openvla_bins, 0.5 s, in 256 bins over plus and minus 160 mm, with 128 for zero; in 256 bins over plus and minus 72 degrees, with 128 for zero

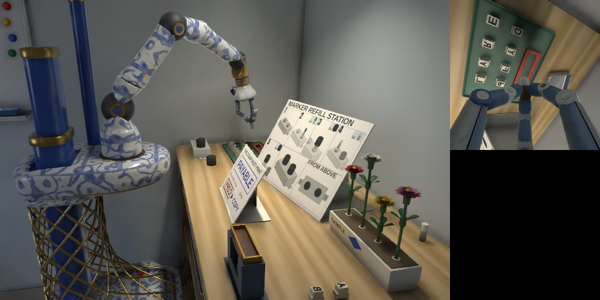R 110 -136 1491, 23 91 35, 97 -24 -3, 9, tips 0 -12 146, 11 6 146, -11 6 147. Base. Camera 488, 0 -95 -31

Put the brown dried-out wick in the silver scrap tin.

229 157 131 147 176 132 0 128 128 128 128 128 128 128 128 128 128 128 128
